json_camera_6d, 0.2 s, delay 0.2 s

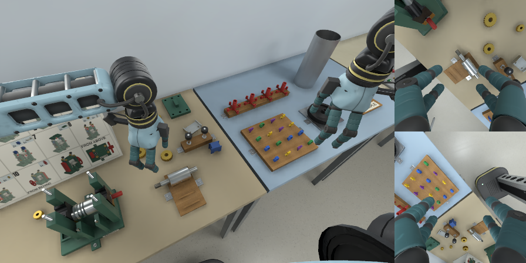R 305 -16 465, 0 62 78, -24 76 -60, 83, tips 19 -50 131, 19 50 131, -19 50 131, -19 -50 131. L -113 58 499, -2 63 78, 22 -75 62, 58, tips 19 37 131, 19 -37 131, -19 -37 131, -19 37 132. Base. Camera 1484, 0 -62 -78
{"right": {"position": [0.305, -0.016, 0.465], "rotation": [0.970, 0.191, -0.148, -0.242, 0.760, -0.603], "gripper": 0.083, "thumb": [0.019, -0.050, 0.131], "index": [0.019, 0.050, 0.131], "middle": [-0.019, 0.050, 0.131], "ring": [-0.019, -0.050, 0.131]}, "left": {"position": [-0.113, 0.058, 0.499], "rotation": [-0.976, -0.181, 0.121, 0.217, -0.755, 0.619], "gripper": 0.058, "thumb": [0.019, 0.037, 0.131], "index": [0.019, -0.037, 0.131], "middle": [-0.019, -0.037, 0.131], "ring": [-0.019, 0.037, 0.132]}, "base": [0.000, 0.000, 0.000]}

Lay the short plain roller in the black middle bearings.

{"right": {"position": [0.304, -0.016, 0.465], "rotation": [0.970, 0.191, -0.147, -0.241, 0.760, -0.604], "gripper": 0.084, "thumb": [0.019, -0.050, 0.131], "index": [0.019, 0.050, 0.131], "middle": [-0.019, 0.050, 0.131], "ring": [-0.019, -0.050, 0.131]}, "left": {"position": [-0.064, 0.108, 0.600], "rotation": [-0.921, 0.304, -0.244, -0.390, -0.722, 0.572], "gripper": 0.058, "thumb": [0.019, 0.037, 0.132], "index": [0.019, -0.037, 0.131], "middle": [-0.019, -0.037, 0.131], "ring": [-0.019, 0.037, 0.132]}, "base": [0.000, 0.000, 0.000]}
